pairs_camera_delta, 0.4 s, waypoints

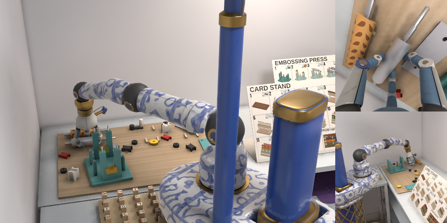R -328 120 1875, -4 78 62, 21 62 -76, 46, tips 0 -25 151, 29 21 149, -26 19 149. Base. Camera 935, -1 -91 -43

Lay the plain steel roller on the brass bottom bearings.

position x=-2 y=-4 z=-3 rotation rx=-0.1 ry=-0.2 rz=+0.1 grip=-15 thumb thumb_x=+0 thumb_y=+21 thumb_z=-7 index index_x=-5 index_y=-9 index_z=-1 middle middle_x=-1 middle_y=-8 middle_z=+0 | base forward=+0 left=+0 turn_left=+0.0
